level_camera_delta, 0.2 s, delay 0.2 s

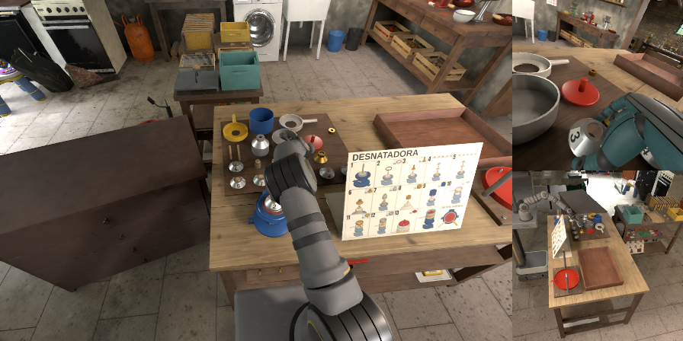R 186 683 685, -18 90 40, 89 -2 46, 38, tips 12 4 104, 12 74 105, 5 36 60. Base. Head -6 49. Camera 741, 0 75 66, 100 0 0

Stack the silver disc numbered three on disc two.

R473427443500521500497t500502500i500498500m500500500 B500500500
